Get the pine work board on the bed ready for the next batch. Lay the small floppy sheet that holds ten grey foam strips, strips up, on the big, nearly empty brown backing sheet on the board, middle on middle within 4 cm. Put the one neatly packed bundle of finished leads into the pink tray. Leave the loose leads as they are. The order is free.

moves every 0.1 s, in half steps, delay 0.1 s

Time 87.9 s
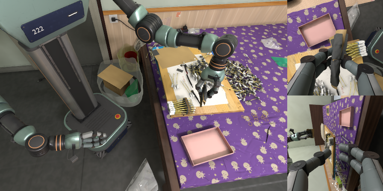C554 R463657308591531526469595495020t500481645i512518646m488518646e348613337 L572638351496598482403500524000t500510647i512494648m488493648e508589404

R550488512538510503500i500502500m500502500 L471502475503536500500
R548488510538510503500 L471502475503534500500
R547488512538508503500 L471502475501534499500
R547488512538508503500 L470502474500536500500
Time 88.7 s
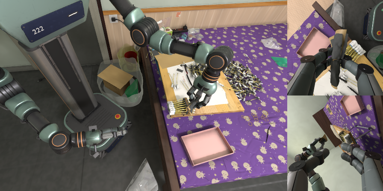C554 R484652313594520529468581549023t500479646i512520646m488520646e368619342 L560640340489599488427500568000t500510647i512494648m488493648e503587395

R547488512537504505500 L471502475501534499500
R547488512537504505500 L468502475501534499500
R547488512537504505500 L470502477501532499500
R547488512538504503500 L474502478501530499500
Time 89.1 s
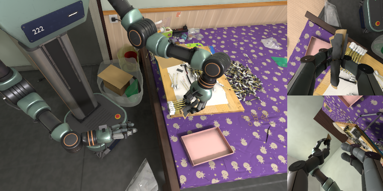C554 R494650315594515531467563570023t500479646i512520646m488520646e378620343 L554641334488599492446500584000t500510647i512494648m488493648e501586391

R547488512538504503500 L480500484500524500500
R548486510538504503500 L484498488499518499500
R550486512538502506500 L490498496499510499500
R547488512538500506500 L494500500500504500500
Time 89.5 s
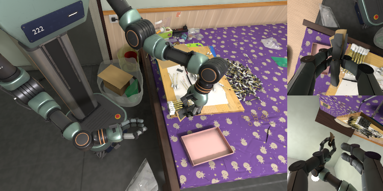C554 R503648317594509532468544584023t500479646i512520646m488520646e385620343 L551641331487599494457500590000t500510647i512494648m488493648e499585389

R547488512538500506500 L499498501
R546488510537500505500
R544488512535500503500
R540490510533500503500
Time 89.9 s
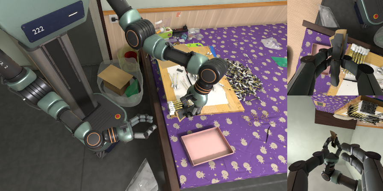C554 R513645319594504534466518592023t500479646i512520646m488520646e394619342 L551642331487599494458500591000t500510647i512494648m488493648e499585388

R533492509527500504500
R523492505518500504500
R511494503510500501500
R503496503504500501500
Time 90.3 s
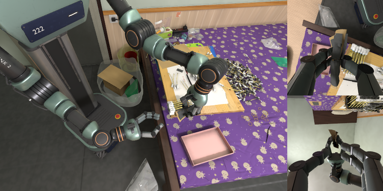C554 R520644320594500534466501594023t500479646i512520646m488520646e401617341 L551641331487599494458500591000t500510647i512494648m488493648e499585388

R499498501
hold
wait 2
R497498500
R496496502
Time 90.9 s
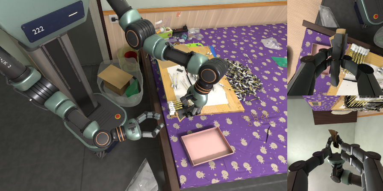C554 R520644320594500534466500594023t500479646i512520646m488520646e401617341 L551642331487599494458500591000t500510647i512494648m488493648e499585388

hold
hold
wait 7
R504502504t500503500i500498500m500498500
Rt500504499
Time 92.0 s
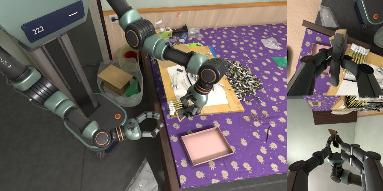C554 R520644320594500534466500594023t500479646i512520646m488520646e401617341 L551642331487599494458500591000t500510647i512494648m488493648e499585388

R503500503t500512495i500491497m500491497
Rt500503499i500498499m500498499
Rt500509497i500493498m500493498
Rt500495503i500502502m500502502
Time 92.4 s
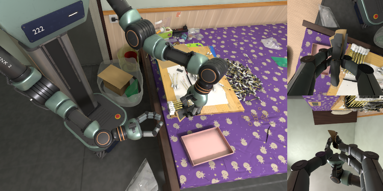C554 R520644321594500534466500594010t500487643i512514645m488514645e402617341 L551642331487599494458500591000t500510647i512494648m488493648e499585388

Rt500501500i500498500m500498500
R500496500t500494503i500503502m500503502
R503490491499498499500t500496501i500502501m500502501 L498490496500498500500
R507482481499494499500 L501482490500494500500
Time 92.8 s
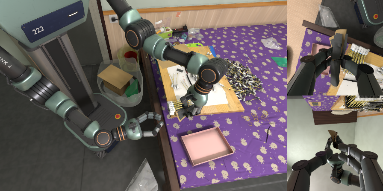C554 R521644320594500534466500594013t500484645i512515646m488515646e402617341 L551641331487599494457500590000t500510647i512494648m488493648e499585388

R512474473500490500500 L504472482500490500500
R520470470500488500500 L506466476500488500500
R529470472500486500500 L508462474500488500500
R535472478500486500500 L506462476500486500500
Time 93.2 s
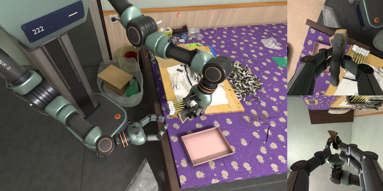C554 R525639315591500542458500591016t500483645i512516647m488516647e408615332 L553635327487599493450500587000t500510647i512494648m488493648e502578385

R539474488500488500500 L505466477499488499500
R540482496500490500500 L504470482499490499500
R535488503500492500500 L504476487500492500500
R528492508 L503482491500494500500
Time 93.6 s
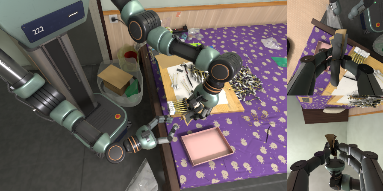C554 R533635313587499549451500587016t500483645i512516647m488516647e418609324 L555629322488599492444500583000t500510647i512494648m488493648e504571382

R523498514499498501500
R516500515
R510502512
R506502508500500500500
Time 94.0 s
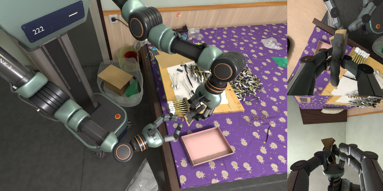C554 R537635315587500550450500587016t500483645i512516647m488516647e421607324 L555628321488599492443500582000t500510647i512494648m488493648e504570382

hold
hold
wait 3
L496496504
R497496503
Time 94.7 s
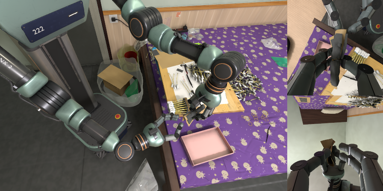C554 R538636316587500550450500587016t500483645i512516647m488516647e423606324 L555628321488599492443500582000t500510647i512494648m488493648e504570382

hold
hold
hold
R506498506
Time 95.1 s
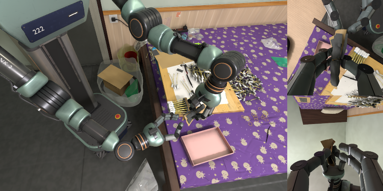C554 R538635316587500550450500587016t500483645i512516647m488516647e422606324 L555628322488599492443500582000t500510647i512494648m488493648e504571382

R514498508
R517496511
R516496512
R512494511
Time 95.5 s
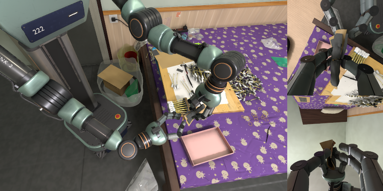C554 R541636318587500550450500587016t500483645i512516647m488516647e426604324 L555628321488599492443500582000t500510647i512494648m488493648e504571382

R509492508
R504488507
R500486506
R499484504
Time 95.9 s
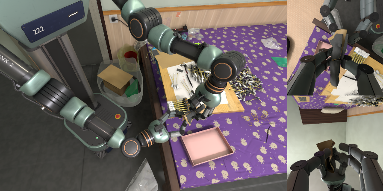C554 R543634319587500550450500587016t500483645i512516647m488516647e427603324 L555628321488599492443500582000t500510647i512494648m488493648e504571382

R497482503
R497480503
R497484503
hold
